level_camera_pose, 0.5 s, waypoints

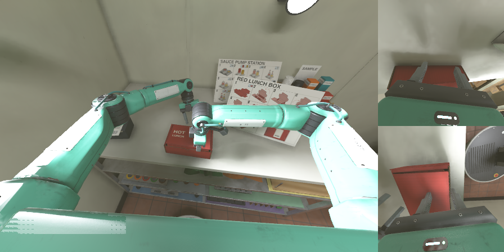R 47 506 346, 0 99 11, -8 11 -99, 50. L 26 538 533, 24 89 -38, 96 -28 -8, 70. Base. Head 3 47. Camera 600, 0 74 67, 100 0 0
R512627337500599511492511401050 L506635383524589462596472492070 B500500500 E500500

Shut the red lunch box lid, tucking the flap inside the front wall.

R511631336500600510492510401050
